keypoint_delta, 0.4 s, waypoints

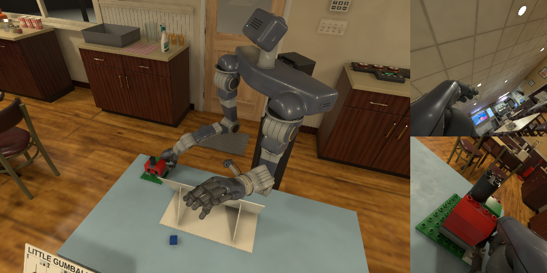R -185 935 918, -3 100 -1, -96 -2 30, 8, tips 18 31 106, 18 63 107, 7 45 63, -10 43 56, -22 42 51. L -9 508 354, -74 38 -56, 30 93 23, 96, tips 15 12 123, 21 -106 124, 4 -106 125, -13 -107 122, -28 -104 102. Base. Camera 955, 2 61 79, 100 -3 0

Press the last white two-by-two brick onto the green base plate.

R500495500505499499496499502t500498500i500501500m500499503r500499502l500500501 L500499500 B500500500
